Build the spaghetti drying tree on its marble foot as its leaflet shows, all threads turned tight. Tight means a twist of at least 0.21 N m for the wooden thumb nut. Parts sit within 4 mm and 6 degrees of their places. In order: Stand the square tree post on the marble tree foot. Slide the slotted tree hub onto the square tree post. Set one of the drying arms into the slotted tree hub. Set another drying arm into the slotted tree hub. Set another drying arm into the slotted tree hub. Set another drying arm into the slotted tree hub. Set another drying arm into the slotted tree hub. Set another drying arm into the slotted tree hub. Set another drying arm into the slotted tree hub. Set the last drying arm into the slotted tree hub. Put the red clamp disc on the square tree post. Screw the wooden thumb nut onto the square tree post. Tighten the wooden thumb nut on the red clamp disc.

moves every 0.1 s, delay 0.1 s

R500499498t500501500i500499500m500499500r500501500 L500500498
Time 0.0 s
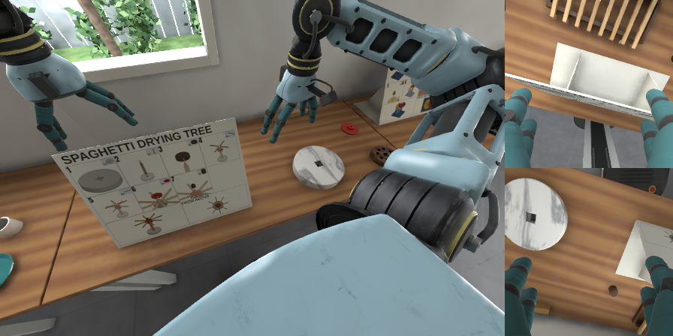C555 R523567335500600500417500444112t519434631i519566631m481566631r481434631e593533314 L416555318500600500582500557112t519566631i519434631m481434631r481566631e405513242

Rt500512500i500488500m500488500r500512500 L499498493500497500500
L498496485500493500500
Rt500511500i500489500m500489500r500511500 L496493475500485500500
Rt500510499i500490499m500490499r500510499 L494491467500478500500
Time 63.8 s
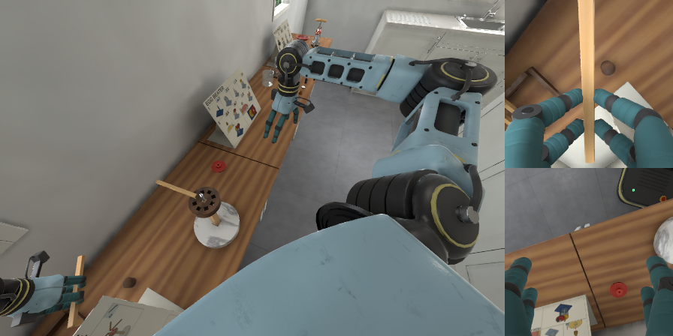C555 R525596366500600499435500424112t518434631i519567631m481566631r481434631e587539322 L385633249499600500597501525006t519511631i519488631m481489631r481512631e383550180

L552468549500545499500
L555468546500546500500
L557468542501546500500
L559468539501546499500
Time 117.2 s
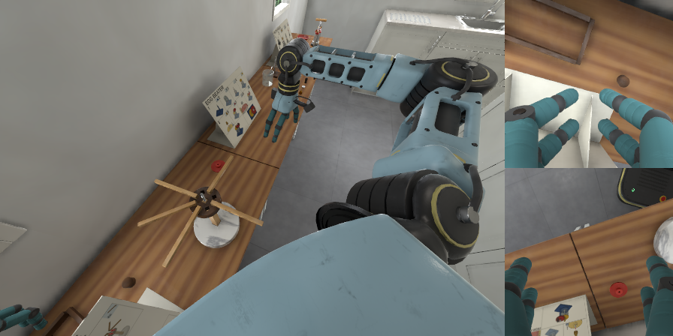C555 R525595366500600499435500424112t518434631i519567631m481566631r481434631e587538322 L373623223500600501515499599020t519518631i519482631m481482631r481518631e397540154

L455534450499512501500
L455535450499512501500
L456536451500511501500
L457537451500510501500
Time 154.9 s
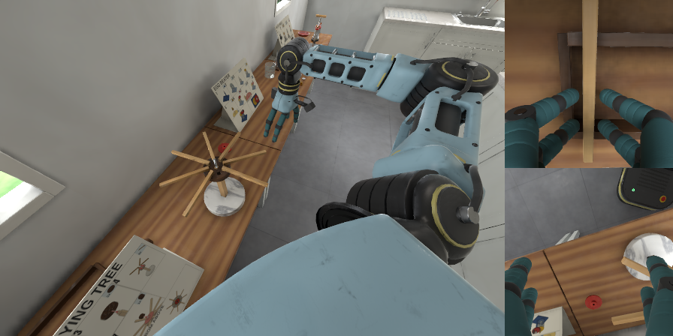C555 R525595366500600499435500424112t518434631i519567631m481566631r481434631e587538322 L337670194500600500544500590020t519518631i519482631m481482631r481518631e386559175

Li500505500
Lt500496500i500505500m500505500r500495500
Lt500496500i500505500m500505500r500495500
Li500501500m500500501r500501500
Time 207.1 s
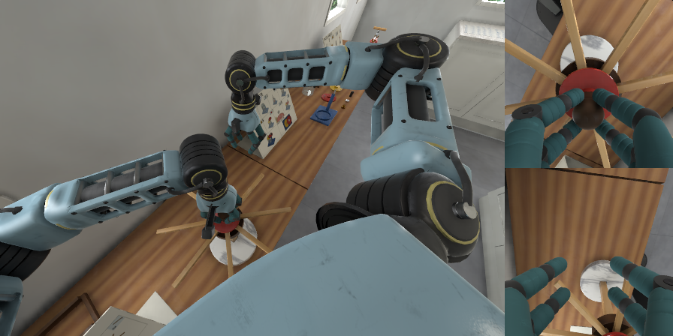C555 R493594344500600500589501454042t518471631i519529631m481529631r481471631e568532330 L480603289501600500400501505008t519512632i519488632m481486632r481513631e411556257

L499500499501546500500t500488495i500515493m500519492r500485493
L499499499501562500500m500517493
L500499499500569500500i500514493m500515493
L500499498500570500500
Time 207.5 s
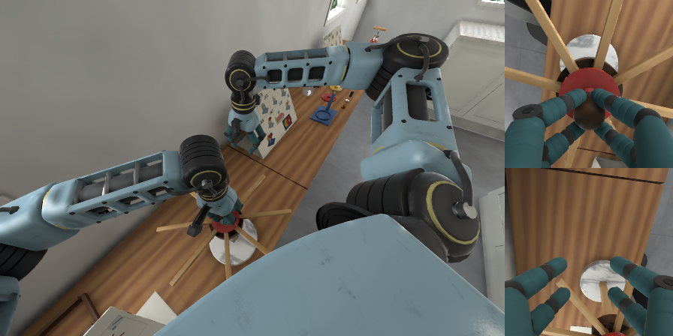C555 R493594344500600500589501454042t518471631i519529631m481529631r481471631e568532330 L480603289501600500417501555003t519509630i519490630m481490630r481512630e410555257

L500499498501571500500t499492496
L500499498501570500500
L500498498501570500500
L500498498501570500500
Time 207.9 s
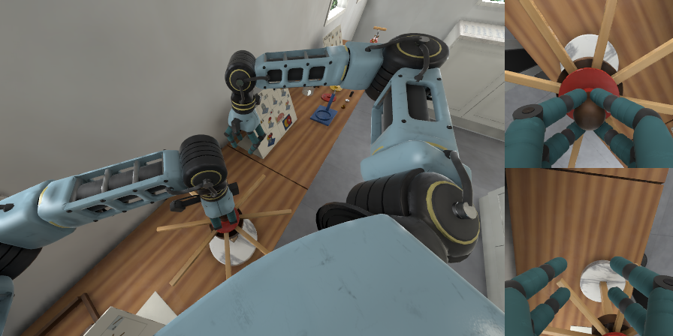C555 R493594344500600500589501454042t518471631i519529631m481529631r481471631e568532330 L480603289501600500486500599002t519509630i519490630m481490630r481512630e410553257

L500498498501571500500
L500499498501571500500
L500499498500571500500
L500499498500570500500
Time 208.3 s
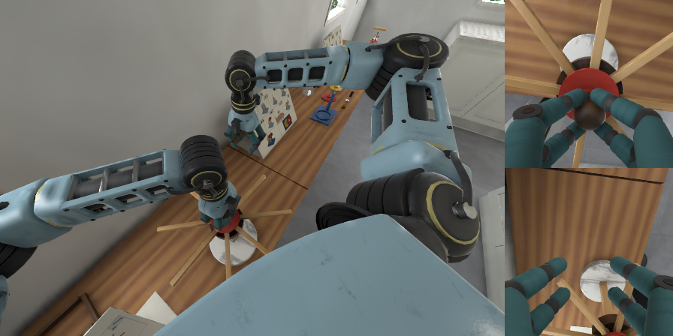C555 R493594343500600500589501454042t518471631i519529631m481529631r481471631e568532330 L480603288501600500564500577002t519509630i519490630m481490630r481512630e410551257

L499498499500570500500
L499498499501570500500
L499499498501571500500
L500499498501571500500
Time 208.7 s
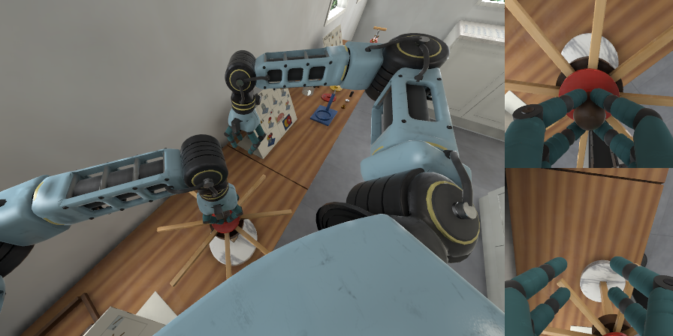C555 R493594343500600500589501454042t518471631i519529631m481529631r481471631e568532330 L480603289500600500600500504002t519509630i519490630m481490630r481512630e410550257

L500499498500571500500
L500498498500570500500
L500499498500570500500
L500499498500570500500
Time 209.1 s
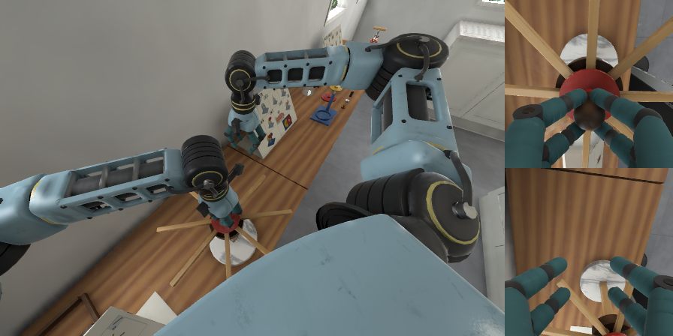C555 R493594343500600500589501454042t518471631i519529631m481529631r481471631e568532330 L480603288500600500569500428002t519509630i519490630m481490630r481512630e410549257

L499499499500571500500
L499499499500571500500
L499499499500570500500
L500499498500570500500
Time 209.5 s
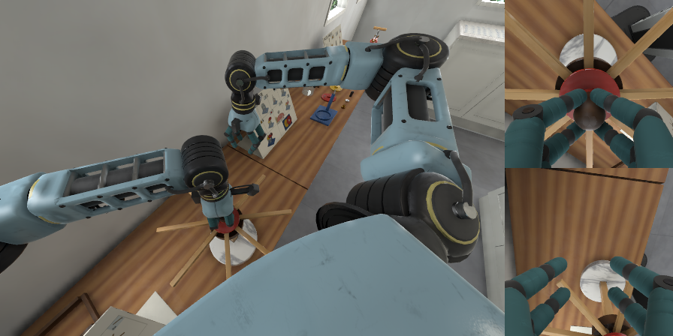C555 R493594344500600500589501454042t518471631i519529631m481529631r481471631e568532330 L480604289500600500492500400002t519509630i519490630m481490630r481512630e410548257

L500499498500566500500
L500498498500547500500
L500498498500525500500
hold
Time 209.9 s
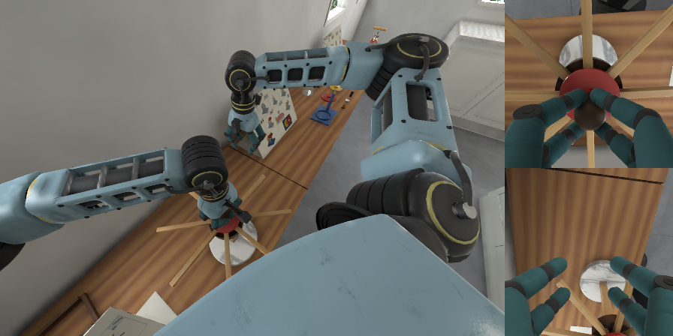C555 R493594344500600500589501454042t518471631i519529631m481529631r481471631e568532330 L480604289500600500430500428002t519509630i519490630m481490630r481512630e410547257

hold
hold
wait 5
L500497499t499493498i500511495m500512495r500488495
L500496499500501499500t499500499i500503498m500503498r500496498
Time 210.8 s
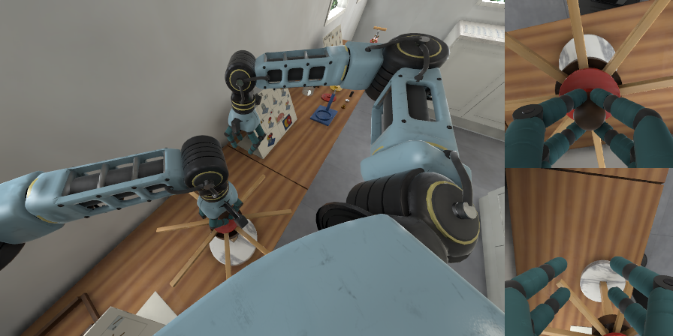C555 R493594343500600500589501454042t518471631i519529631m481529631r481471631e568532330 L480604288500600500428500431003t519509630i519490630m481490630r481512630e410547257

Lt499508501i500493500m500493500r500505500
L500497498500497499500t499511501i500490501m500490501r500508501
L500498498500477500500t499511501i500490501m500490501r500508501
L500499498500454500500t500507501i500493501m500492501
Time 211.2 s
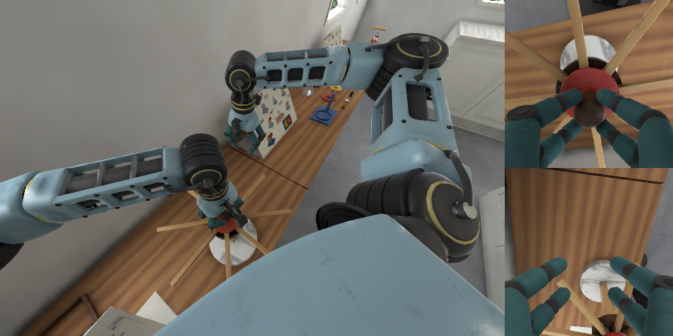C555 R493594344500600500589501454042t518471631i519529631m481529631r481471631e568532330 L480603289501600500432501426020t518519631i519482631m481482631r481518631e410547257

L499500499500438500500t500502500i500497500m500497500r500502500e501506500
L499500499500432500500t500499500
L499500498500430500500i500501500m500501500
L500500498500430500500
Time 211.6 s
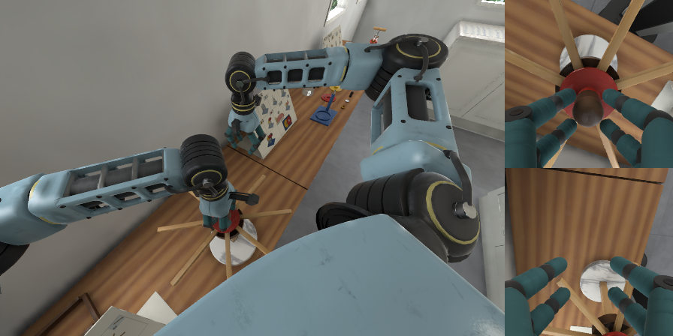C555 R493595344500600500589501454042t518471631i519529631m481529631r481471631e568533330 L480604289500600500502500400025t518520631i519479631m481479631r481520631e410549257

L500499498500430500500
L500499498500430500500
L500499498500429500500
L500500498500429500500
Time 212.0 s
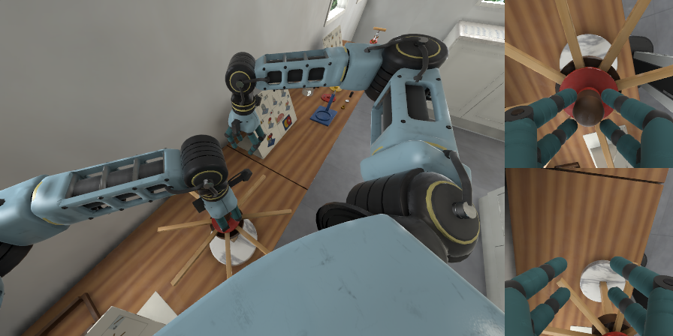C555 R493595344500600500589501454042t518471631i519529631m481529631r481471631e568533330 L480603289500600500576500435024t518520631i519480631m481480631r481520631e410550257

L499500499500429500500
L499500499500430500500
L500499499500430500500
L500499498500430500500
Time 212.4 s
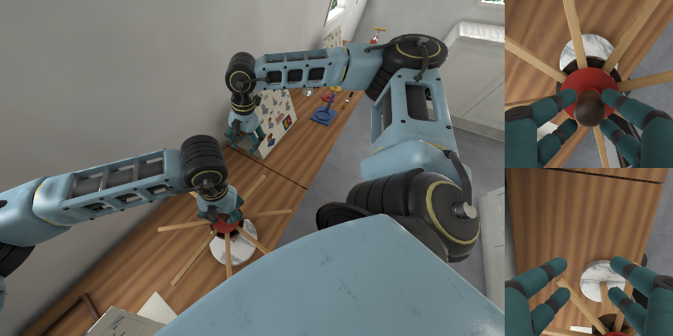C555 R493595344500600500589501454042t518471631i519529631m481529631r481471631e568533330 L480603289500600500599500514024t518520631i519480631m481480631r481520631e410551257

L500499498500430500500
L500500498500430500500
L500500498500430500500
L500500498500429500500
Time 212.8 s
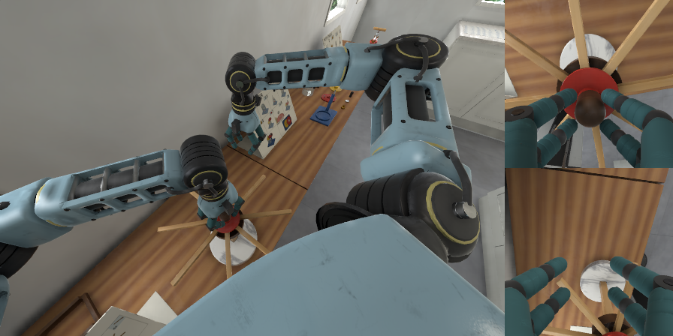C555 R493595344500600500589501454042t518471631i519529631m481529631r481471631e568533330 L480603289500600500556500583024t518520631i519480631m481480631r481520631e410552257

L500499498500429500500
L500499499499430500500
L500500499499430500500
L500500499500430500500
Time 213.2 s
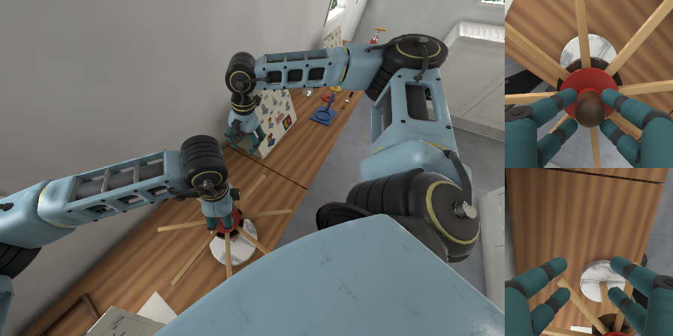C555 R493595344500600500589501454042t518471631i519529631m481529631r481471631e568533330 L480603289500600500476500597024t518520631i519480631m481480631r481520631e411554257

L499500498500430500500
L499499498500430500500
L499499498500429500500
L500500499500433500500
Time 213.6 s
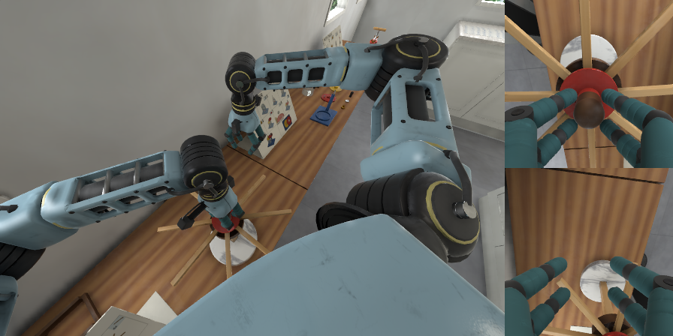C555 R493595344500600500589501454042t518471631i519529631m481529631r481471631e568533330 L480603289500600500412500547024t518520631i519480631m481480631r481520631e411555257

L500500499500453500500
L500500499500476499500
L500499498500492499500
hold
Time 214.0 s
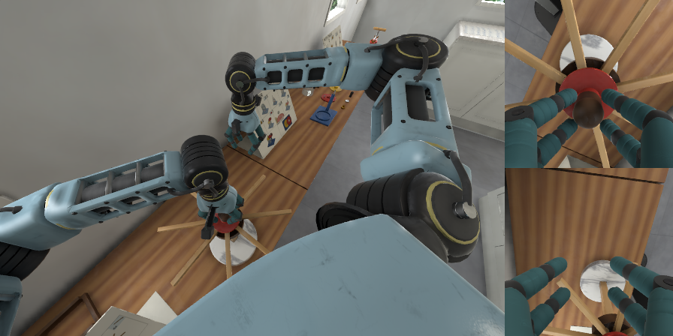C555 R493595344500600500589501454042t518471631i519529631m481529631r481471631e568533330 L480603289501600500400501507024t518520631i519480631m481480631r481520631e411556257

L500499498500500500500
Lt500495500i500505500m500505500r500495500
L499501499
L499502499500500501500t500495500m500505500r500495500
L499502498500501501500t500495500i500505500m500505500r500495500
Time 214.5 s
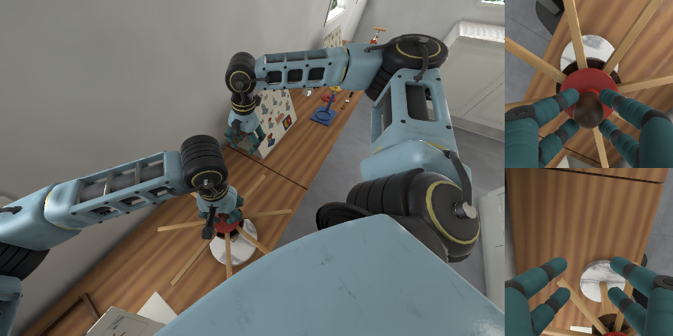C555 R493595344500600500589501454042t518471631i519529631m481529631r481471631e568533330 L480604289501600500400501507016t518516631i519484631m481483631r481516631e411556257

Lt500495500i500505500m500505500r500495500
Lt500495500m500505500r500495500
Lt500499499i500501499m500502499r500499499
Lt500496498i500506497m500508497r500493497
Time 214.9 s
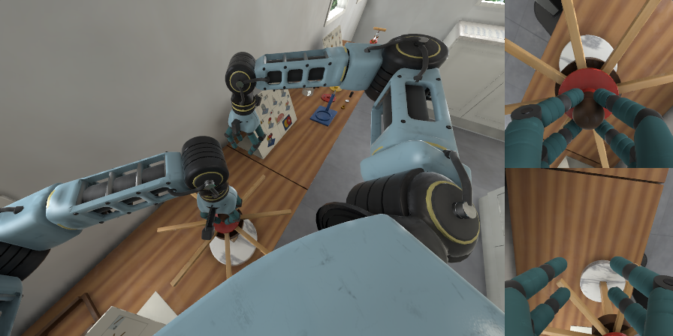C555 R493595344500600500589501454042t518471631i519529631m481529631r481471631e568533330 L480604289500600500400500508009t519512631i519487631m481486632r481513631e411556257

L500500499500504500500t500492496i500513494m500514494r500487494
L500499499500524500500t500489495i500516493m500517492r500483493
L500499499500546500500
L500499498500562500500m500515493
L500498498500566500500
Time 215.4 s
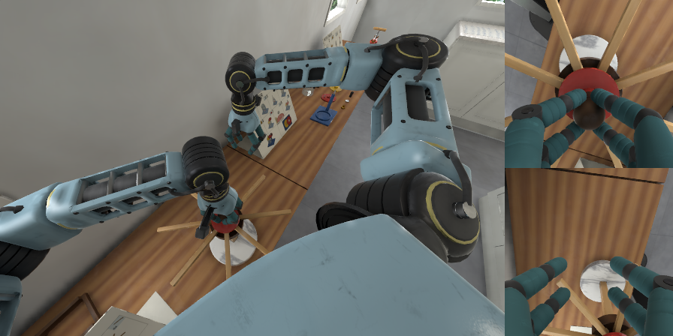C555 R493595344500600500589501454042t518471631i519529631m481529631r481471631e568533330 L480604289500600500408500539003t519509630i519490630m481490630r481511630e411555257

L500498498500555500500
L499498498500540500500
L499498498500529500500
L500498498500525500500
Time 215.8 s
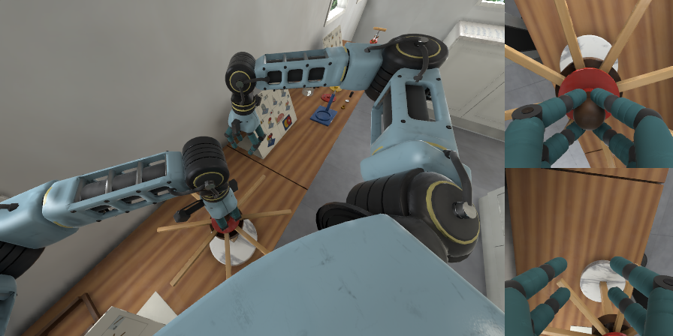C555 R493595343500600500589501454042t518471631i519529631m481529631r481471631e568533330 L480604289500600500448500585003t520509630i519490630m481490630r481510630e411554257

L500498498500524500500
L500498498500526500500
L500498498500538500500
L500498498500553500500
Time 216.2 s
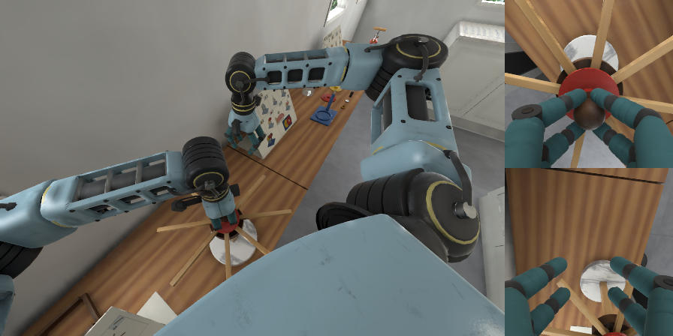C555 R493595343500600500589501454042t518471631i519529631m481529631r481471631e568533330 L480604288500600500476500597003t520509630i519490630m481490630r481510630e411553257

L500498498500565500500
L499498498500569500500
L499498498500570500500
L500499499500570499500
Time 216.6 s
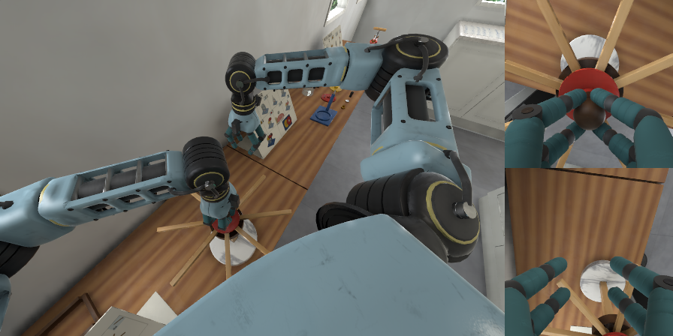C555 R493595343500600500589501454042t518471631i519529631m481529631r481471631e568533330 L480604288499600500549501587003t520509630i519490630m481490630r481510630e411551257

L500499499500571499500
L500498499500571500500
L499498498500571500500e500501500
L500498498500570500500
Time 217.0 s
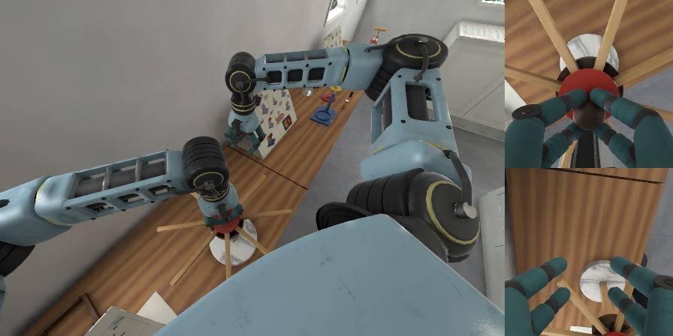C555 R493595343500600500589501454042t518471631i519529631m481529631r481471631e568533330 L480604289500600500598500522003t520509629i519490630m481490630r481510630e411550257

L500498498500570500500
L500498498500570500500
L499499498500571500500
L499499498500571500500
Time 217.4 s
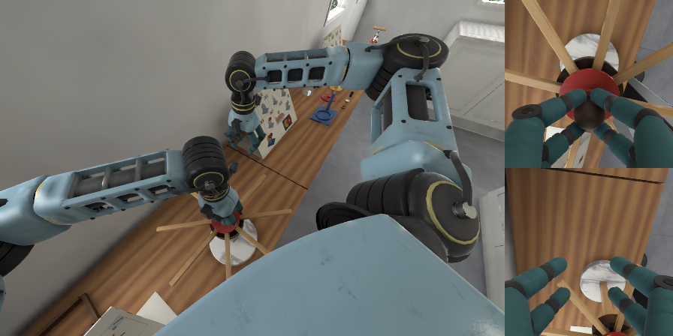C555 R493594343500600500589501454042t518471631i519529631m481529631r481471631e568532330 L480604289499600500582501442003t520509629i519490630m481490630r481510630e411549257

L499499498500571500500
L500498498499570500500
L500498498499570500500
L500498499499570500500
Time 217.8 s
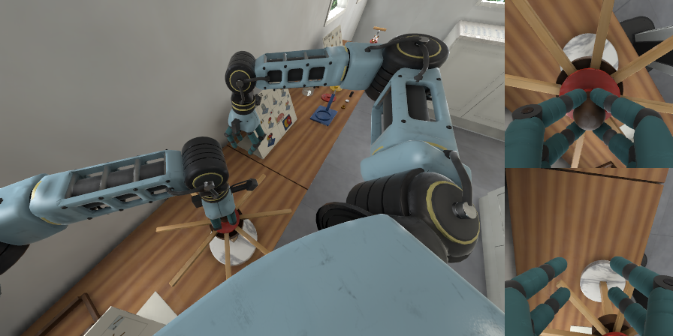C555 R493594344500600500589501454042t518471631i519529631m481529631r481471631e568533330 L480604288500600500511500401003t520509629i519490630m481490630r481510630e410548257

L500499499500571500500
L500499498500567500500
L500498498500547500500
L499498498500525500500
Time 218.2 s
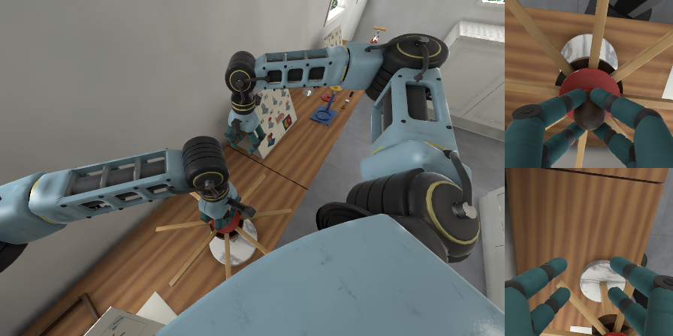C555 R493594343500600500589501454042t518471631i519529631m481529631r481471631e568533330 L480604288500600500436500424003t520509629i519490630m481490630r481510630e410548257

hold
hold
hold
Lt499493497
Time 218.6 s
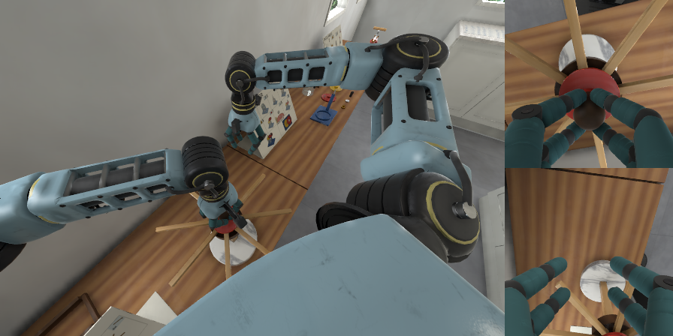C555 R493594343500600500589501454042t518471631i519529631m481529631r481471631e568533330 L480604288500600500426500433003t520509629i519490630m481490630r481510630e410548257

L501497498t499499499i500506497m500507496r500493496
Lt499510501i500493500m500493500r500507500
L500497498501497500500t499517502i500484501m500484501r500516501
L500497498501478500500t499518501i500482501m500482501r500517500
L500498498500456500500i500484501r500514501
L500500499500440499500t500505500i500493500m500493500r500506500
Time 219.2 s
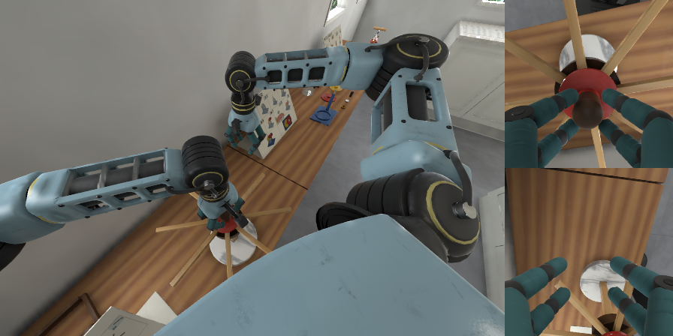C555 R493594344500600500589501454042t518471631i519529631m481529631r481471631e568533330 L480603288500600500436500423033t519526631i519476631m481476631r481524631e410547257

L499500499500434499500t500501500i500498500m500498500
L499500499500432500500
L499499498500432500500t500499500
L500499498500432500500
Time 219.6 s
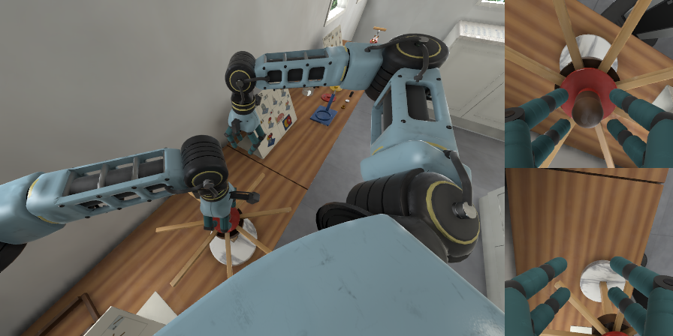C555 R493595344500600500589501454042t518471631i519529631m481529631r481471631e568533330 L480603289500600500508500400040t519528631i519472631m481472631r481528631e410548257

L500500498500432500500
L500500498500432500500
L500500499500432500500e501507500
L500499499501432500500
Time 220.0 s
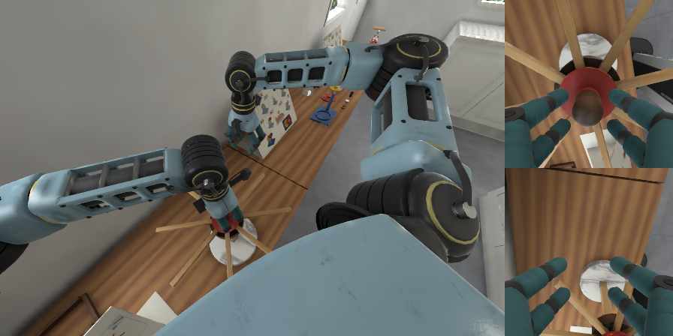C555 R493594344500600500589501454042t518471631i519529631m481529631r481471631e568532330 L480603289500600500578500437040t519527631i519472631m481472631r481528631e410549257

L500499498501431500500
L499500498500432500500
L499500498500432500500
L500500499500432500500
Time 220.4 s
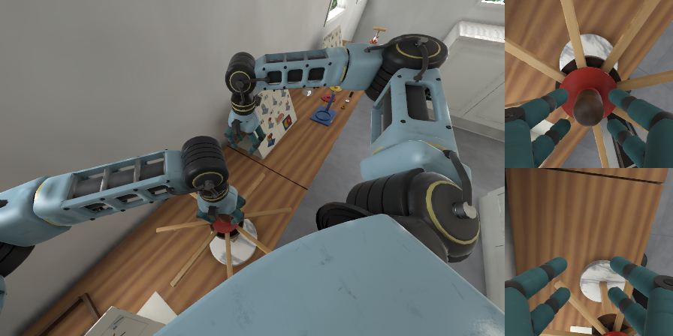C555 R493595344500600500589501454042t518471631i519529631m481529631r481471631e568533330 L480604289500600500599500514039t519527631i519472631m481472631r481528631e410551257

L500499498500432500500
L501499498500432500500
L502499498500432500500
L504500499500432500500
